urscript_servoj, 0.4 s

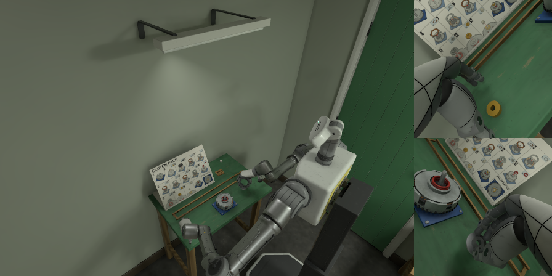R joints 31 39 -74 122 3 -72 67, 484 -55 89, 3 2 -100, 92 38 3, 21, tips 15 32 134, 27 69 136, 7 68 134, -11 44 65. L joints 5 67 -41 105 44 -26 18, 522 429 37, 5 -3 -100, -90 42 -5, 104, tips 9 10 133, 26 -111 135, 7 -112 136, -11 -43 71. Torso joints 903. Camera -149 935 1377, 56 -56 -61, -71 -70 -1
servoj([0.5338, 0.6726, -1.2897, 2.1292, 0.0586, -1.2596, 1.1780]) # right
rq_move(204) # right
set_thumb([0.015, 0.032, 0.134]) # right
set_index([0.027, 0.069, 0.136]) # right
set_middle([0.007, 0.068, 0.134]) # right
set_ring([-0.011, 0.044, 0.065]) # right
servoj([0.0943, 1.1743, -0.7144, 1.8301, 0.7605, -0.4531, 0.3104]) # left
rq_move(0) # left
set_thumb([0.009, 0.010, 0.133]) # left
set_index([0.026, -0.111, 0.135]) # left
set_middle([0.007, -0.112, 0.136]) # left
set_ring([-0.011, -0.043, 0.071]) # left
set_torso([0.903])

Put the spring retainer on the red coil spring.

servoj([0.6607, 0.4902, -1.2870, 2.0847, 0.1349, -1.4256, 1.1922]) # right
rq_move(241) # right
set_thumb([0.016, 0.042, 0.132]) # right
set_index([0.025, 0.060, 0.134]) # right
set_ring([-0.011, 0.045, 0.062]) # right
set_index([0.026, -0.112, 0.135]) # left
set_ring([-0.011, -0.044, 0.071]) # left
